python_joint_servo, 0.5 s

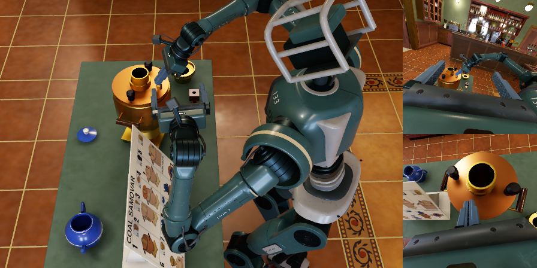R joints 100 27 -96 97 -100 59 35, 547 -7 293, 44 36 -83, 64 -77 0, 1. L joints 42 43 32 134 -74 86 10, 325 235 557, 57 -82 -7, -82 -57 3, 110. Torso joints 391. Base. Camera -147 1010 1462, 30 -57 -76, -89 -47 0
right.servo_j([1.746, 0.479, -1.671, 1.694, -1.752, 1.023, 0.610])
right.gripper.move(0.001)
left.servo_j([0.728, 0.751, 0.552, 2.331, -1.286, 1.508, 0.173])
left.gripper.move(0.110)
torso.move(0.391)
base.move(0.000, 0.000, 0.000)

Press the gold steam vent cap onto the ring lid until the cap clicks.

right.servo_j([1.750, 0.479, -1.668, 1.693, -1.746, 1.028, 0.607])
right.gripper.move(0.033)
left.servo_j([0.727, 0.750, 0.553, 2.331, -1.286, 1.509, 0.173])
